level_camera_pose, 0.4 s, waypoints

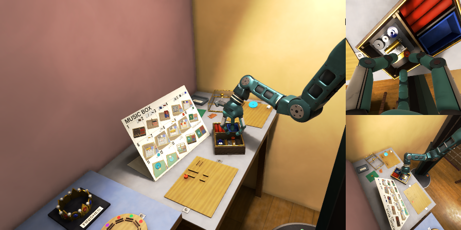R 220 653 972, -2 100 2, 96 2 27, 31, tips 0 -21 153, 18 11 153, -25 15 152. Base. Camera 734, -5 48 87, 99 10 0
R555663493498600502596502527031t500500500i500500500m500500500 B500500500

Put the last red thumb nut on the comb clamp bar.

R549662488498600502572500570031m500500501
